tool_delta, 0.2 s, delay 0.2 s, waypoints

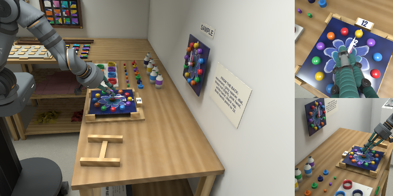R -144 506 864, 45 73 51, 89 -34 -29, 16. Camera 591, 3 52 85, 100 -6 0

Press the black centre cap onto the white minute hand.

R494497510501499500492
